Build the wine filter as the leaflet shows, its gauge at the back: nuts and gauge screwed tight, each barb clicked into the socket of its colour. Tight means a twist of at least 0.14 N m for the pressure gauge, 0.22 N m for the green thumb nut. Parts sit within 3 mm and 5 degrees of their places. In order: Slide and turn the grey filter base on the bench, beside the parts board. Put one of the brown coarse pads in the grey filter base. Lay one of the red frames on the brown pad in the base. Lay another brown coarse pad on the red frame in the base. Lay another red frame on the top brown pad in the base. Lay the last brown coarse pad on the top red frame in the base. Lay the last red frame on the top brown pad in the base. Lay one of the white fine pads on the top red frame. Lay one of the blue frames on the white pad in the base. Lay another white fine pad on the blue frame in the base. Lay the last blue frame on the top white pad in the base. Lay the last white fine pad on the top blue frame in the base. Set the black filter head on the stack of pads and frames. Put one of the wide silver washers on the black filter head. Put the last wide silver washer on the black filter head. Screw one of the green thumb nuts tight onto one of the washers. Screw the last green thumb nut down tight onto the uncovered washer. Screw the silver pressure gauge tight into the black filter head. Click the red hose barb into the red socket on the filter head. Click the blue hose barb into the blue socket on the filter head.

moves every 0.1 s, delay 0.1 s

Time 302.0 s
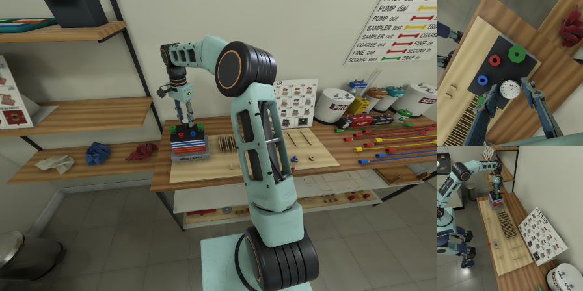C546 R462602396500600500407500537050e515522326

R500500500500449500500
R499500500500468500500
R500500500500489500500
hold
R500500500500500500460
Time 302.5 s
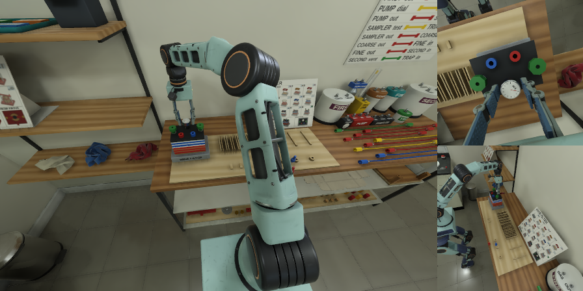C546 R462602396501600500401501488050e517523328

R500500500500500500460
R500500500500500500460
R500500500500501500460
R501500500500501500490
R501500500500500500490
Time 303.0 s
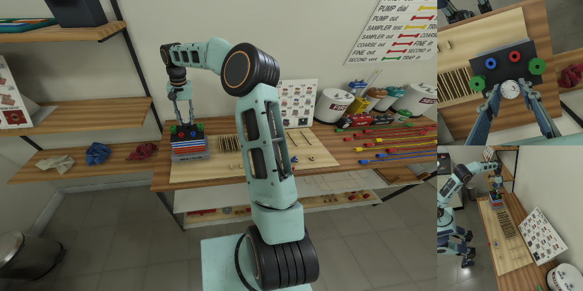C546 R462602395501600500401501489040e517523328

R501500500500504500490
R501500500500523500500
R501500500500544500500
R501500500500554500500
R501500500500555499500
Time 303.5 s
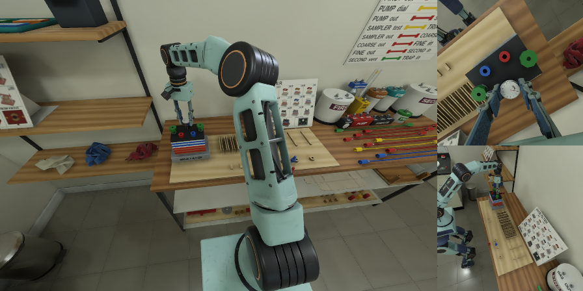C546 R462602395500600500409500542040e515522326

R501500500500555499500
R501501500500556499500
R501501500499555499500
R501501500499555499500
R501501500499555499500
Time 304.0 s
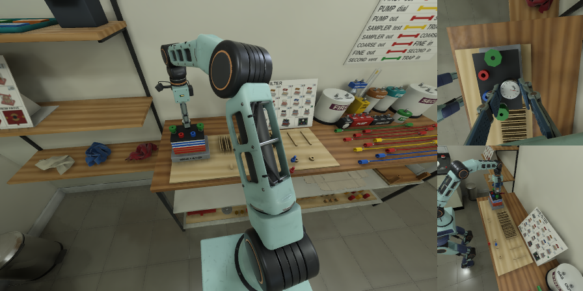C546 R462602396500600500490500600040e510520323

R501501500499555499500
R501501500499555499500
R501501500499556499500
R501501500498556500500
R501501500499555500500
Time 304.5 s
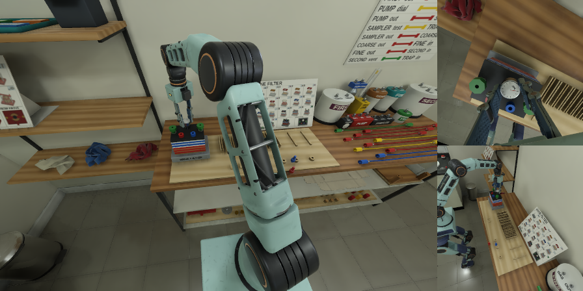C546 R462602396501600500581499558040e505519320

R501501500499555500500
R501501500499555500500
R501501500499555500500
R501502500499555500500
R501502500499555500500
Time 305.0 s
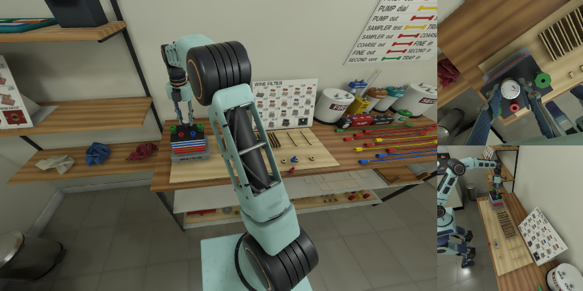C546 R462602396501600500591499459040e500519318

R501502500500554500500
R501502500500555499500
R500502500499555499500
R500502500499555499500
R500502500499555499500
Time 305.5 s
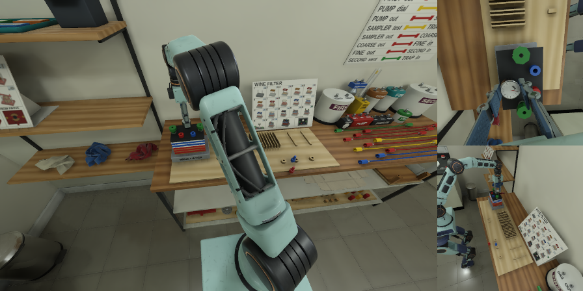C546 R462602396500600500511500401040e495520315

R500502500499555499500
R500502500499552499500
R500502500499532499500
R500502500499511499500
hold
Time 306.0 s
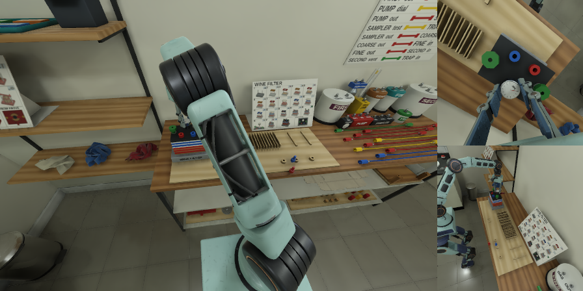C546 R462602396501600500444501417040e491521314

hold
R501502500499499500515
R501502500499499500510
hold
hold
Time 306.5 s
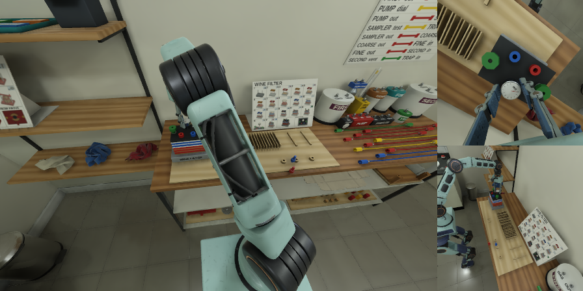C546 R462602395501600500444500417050e491521314

R499500500500496500500
R499500500500478500500
R499500500500459500500
R500500500500450501500
R500500500500448501500
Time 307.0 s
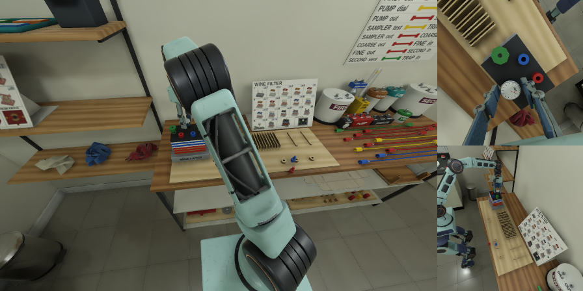C546 R462602395501600500492500400050e494520315

R500499500500448500500
R500499500500448500500
R500500500500448501500
R501500500500449501500
R500500500500448500500
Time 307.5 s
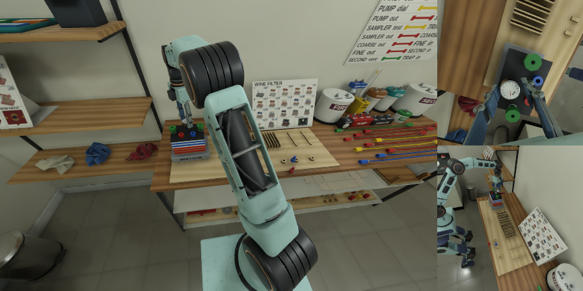C546 R462602395501600500578499438050e499519317

R499500500500448500500
R499500500500448501500
R501500500500448501500
R501500500500449500500
R500500500500448500500
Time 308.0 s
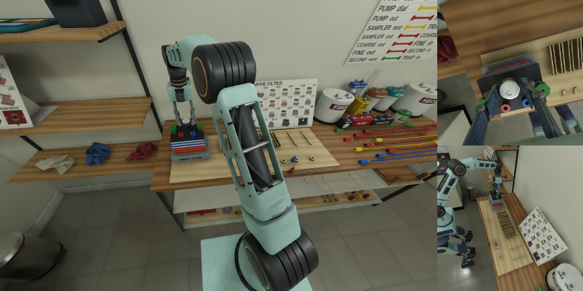C546 R462602395501600500595499531050e504519320

R499500500500448500500
R500500500500449501500
R500500500500448501500
R500500500500448500500
R500500500500448500500
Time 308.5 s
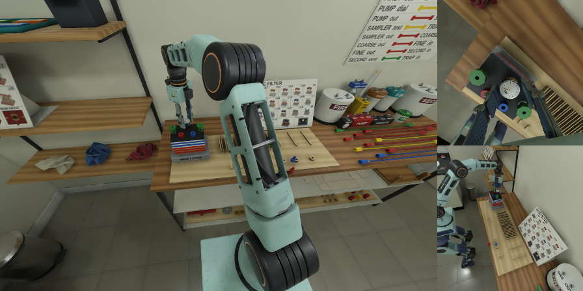C546 R462602395501600500526500596050e508520322

R500500500500452500500
R500500500500470500500
hold
R500500500500499500500
R500500500500500501460
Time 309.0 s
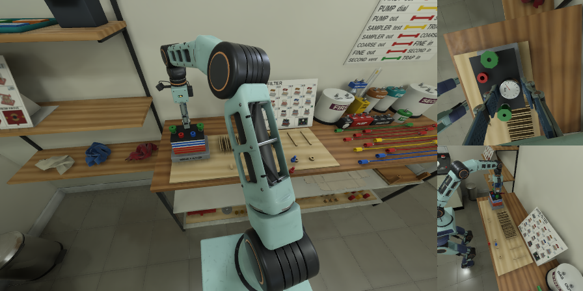C546 R462602396501600500481501598050e510521324

R500500500500500501460
R500500499500500500460
R500500500500500500460
R500500500500500500490
R500500500500500500490
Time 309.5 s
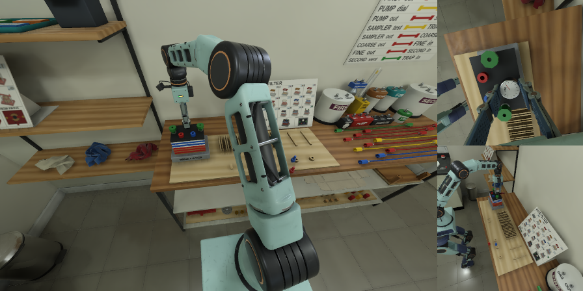C546 R462602396500600500481500598040e510520324

R500500500500504500490
R500500500500523500500
R500500500500544499500
R500500500500553499500
R500500500500554499500
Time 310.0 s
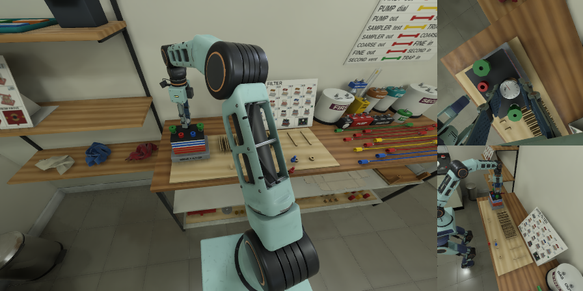C546 R462602395501600500534500594040e508520322

R500500500500555500500
R500500500500554500500
R500500500499555499500
R500500501499555499500
R500500501500555500500
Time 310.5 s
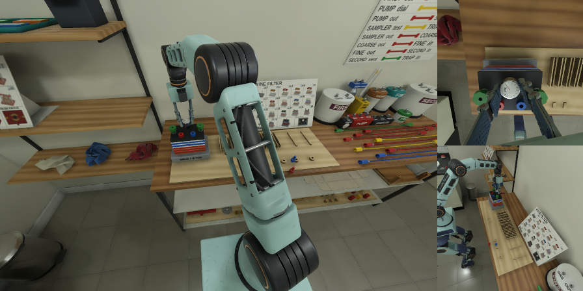C546 R462602395501600499598500519040e503520320

R501500501501556499500
R501501501500555499500
R501501501500554499500
R501501501500555499500
R501501501500552499500
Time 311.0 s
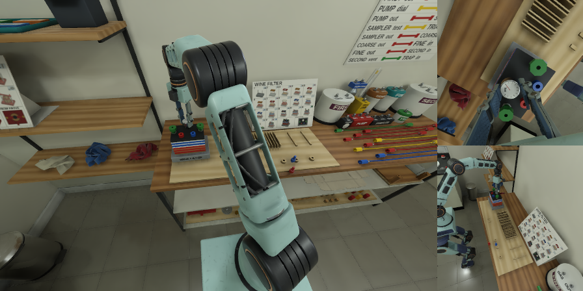C546 R462602396500600500566500425040e498519317

R501500500500533499500
hold
hold
hold
R500500500499503500515
R500500500499503500513
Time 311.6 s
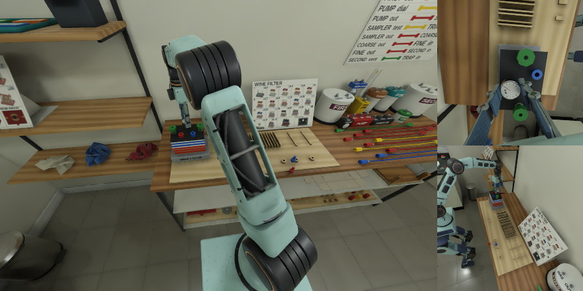C546 R462602396500600500544500410040e497520316

hold
hold
hold
hold
R500495500
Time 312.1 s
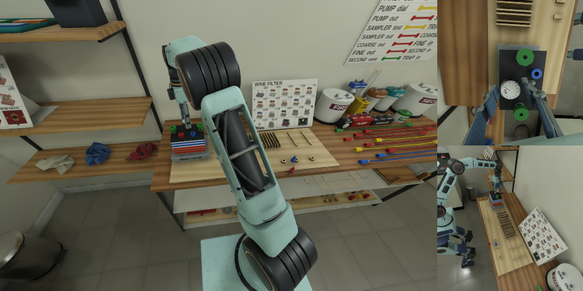C546 R462602396500600499542499409053e496520316

R500488500
R501478499
R505472499500499500481
R516475495
R528484491500499500500
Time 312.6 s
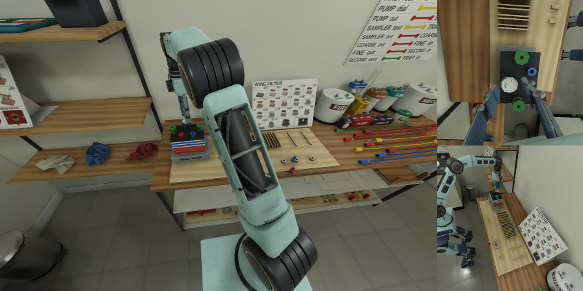C546 R465591394500600499542499409043e499517314

R542495487500498500500
R552504484500498499500
R556509482500497499500
R556511482500497500500
R557512482500498500500
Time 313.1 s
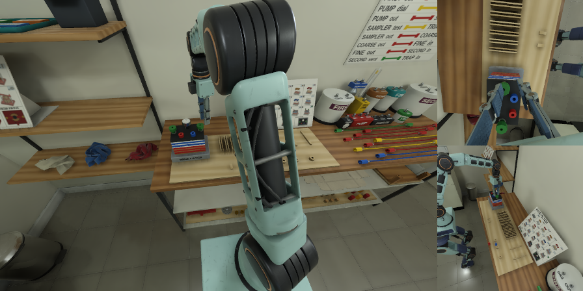C546 R492593386500600500547500411034e512505303

R557513482499498499500
R556514482499497499500
R555515483500497499500
R556516483500498499500
R555516483500498500500
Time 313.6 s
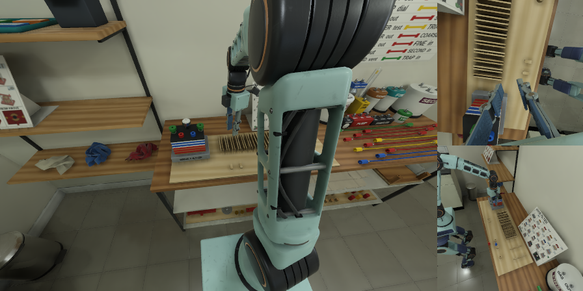C546 R523601376501600500551500414034e523500295

R555518483500497500500
R555519483500497499500
R554519483499498499500
R555520483499498499500
R554521483500498499500
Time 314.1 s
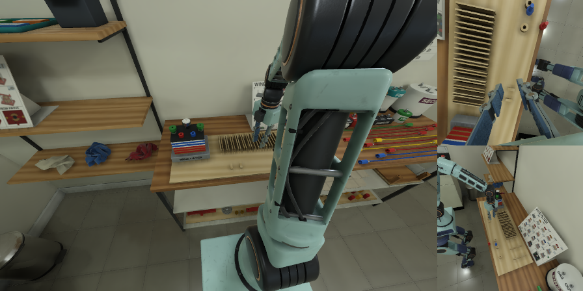C546 R553612367500600499555499416034e530499294

R554522483500498499500
R553523483500497499500
R553523484
R551523484500498499500
R546521485500498499500
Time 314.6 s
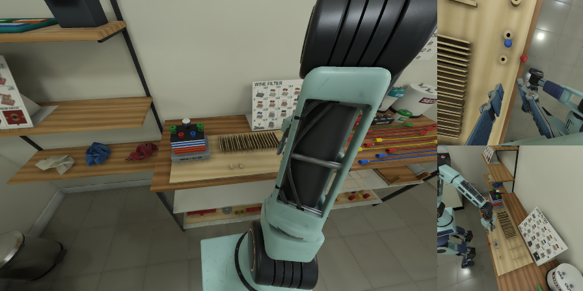C546 R582625358501600499558499419034e539503301

R534516489
R522511493500499499500
R510505497
R503501500
hold
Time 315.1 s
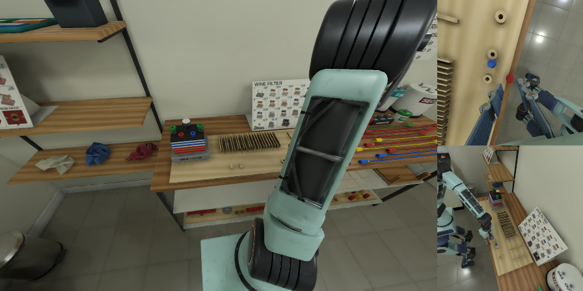C546 R593630354501600499560499420034e545505305

hold
R500505500
R500510500
R500517500
R501522500
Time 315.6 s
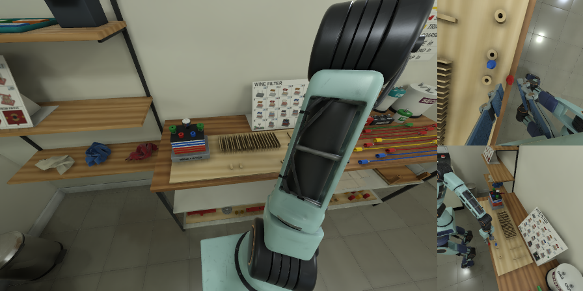C546 R593634354501600499560498420034e545507307

R501524500501500501500
R500522500
R500516499500500500500
R500509500
hold
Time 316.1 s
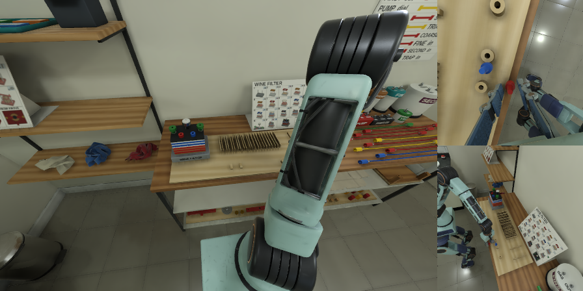C546 R593644354501600499560499420034e549511313

hold
R500500500500500500466
R500500500
hold
hold
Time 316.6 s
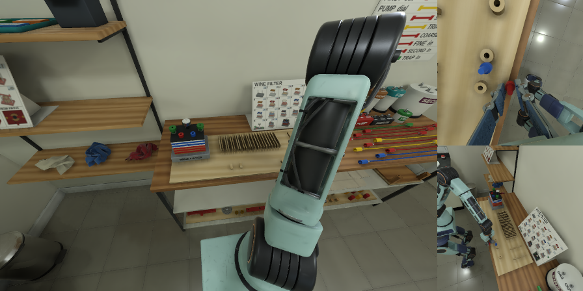C546 R593644354501600499560499420021e549511313

hold
hold
hold
hold
R499494500
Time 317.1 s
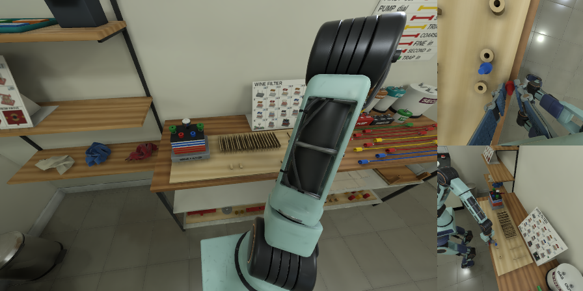C546 R593644354501600499560499420020e549511313

R496487501
R485478503500502500500
R473473505500503500500
R460472507500504500500
R450475509500506500500
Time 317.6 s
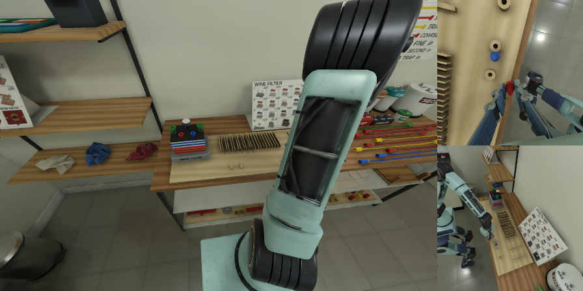C546 R582632357501600500556500417020e540504305

R446477511499506500500
R444478511499506501500
R445479511500506501500
R444479511500507501500
R444479511500507501500
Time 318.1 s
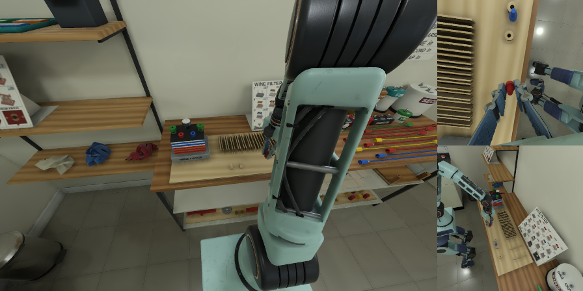C546 R552620362502600500546499411020e529499294

R444479511500506501500
R444480510500506501500
R444481510499506501500
R443481511500506500500
R444482511500507500500
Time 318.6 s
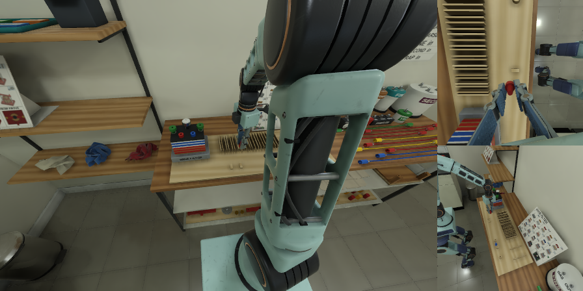C546 R521609368502600500535499406020e522499290

R444482511500507501500
R443483512500506501500
R443482511500506501500
R443482511500506501500
R443483511500506501500
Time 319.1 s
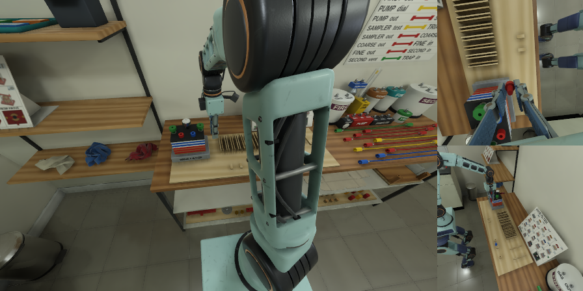C546 R490599374501600500523499403020e513501294

R443486511500507500500
R444492510500507500500
R449498510501506501500
R462501508501504501500
R476501505500502501500
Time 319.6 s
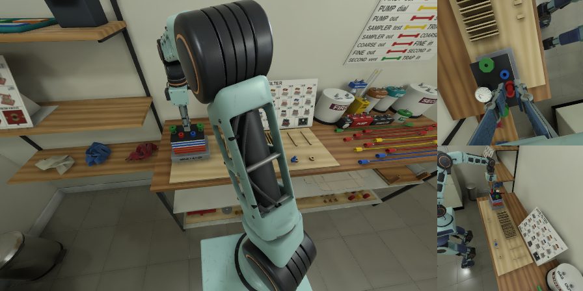C546 R463595379502600500512499401020e500509302

R489501502500501501500
hold
hold
hold
hold
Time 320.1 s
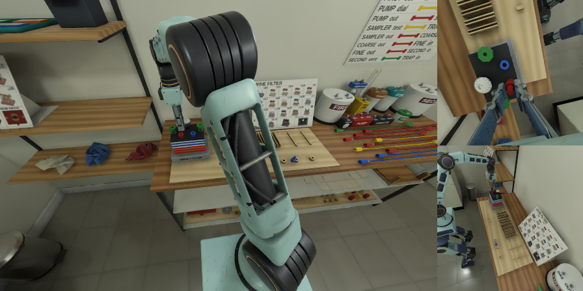C546 R460595380501600500511499401020e499510303

hold
R497503500
R494507500
R493509500
R494508500501500500500
R497505500
R499504500
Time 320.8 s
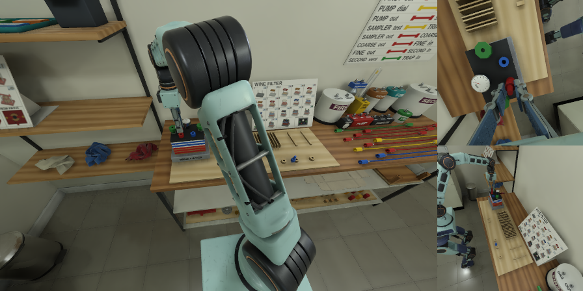C546 R457599380501600500511500401020e497511304

R500506500
R500508500
R500507500
R501506500
hold
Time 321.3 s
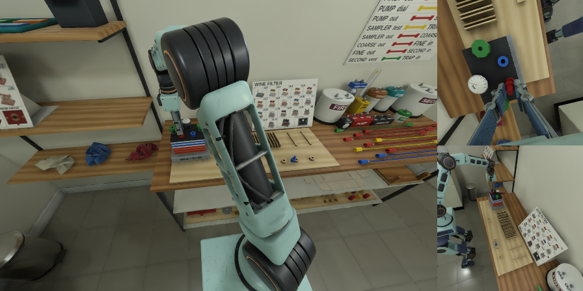C546 R457602380501600500511500401020e497512304

hold
hold
R500501501
R500503501
R500505500
R501506500
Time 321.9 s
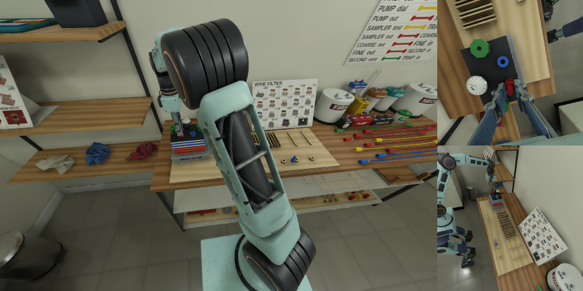C546 R457603380501600500511500401020e497512305

R501507500
R501507501
R501508501
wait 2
R501505501
R501503501
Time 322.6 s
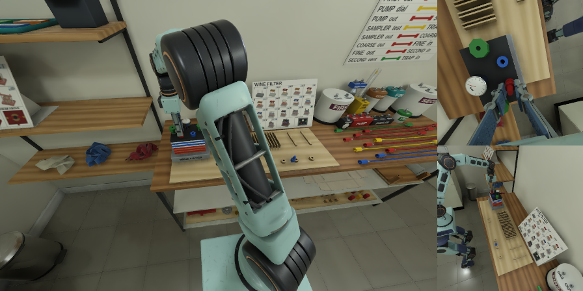C546 R457604380501600500511500401020e496512305

R501501501
R501499500
R501498501
hold
hold
